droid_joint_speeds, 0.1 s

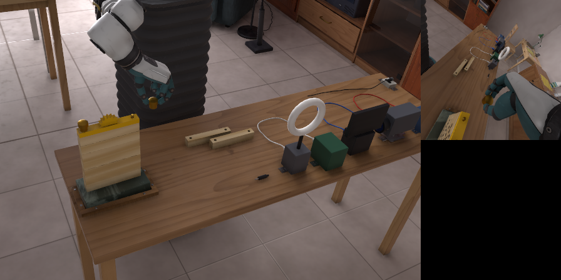R joints 58 23 56 53 -111 -76, 574 -331 308, 0 0 -100, 20 98 0, 19, tips 14 28 124, 24 61 125, 6 63 125, -10 43 56, -22 42 51. Torso joints 445. Base. Camera 1436 -755 968, -63 45 -63, 52 85 8

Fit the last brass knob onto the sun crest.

[0.00, 0.00, -0.01, 0.00, 0.00, 0.00, 0.96, 0.000, 0.000, 0.000, 0.000, 0.000, 0.000, 0.000, 0.000, 0.000, 0.000, 0.000, 0.000, 0.000, 0.000, 0.000, 0.000, 0.000, 0.000, -0.26]
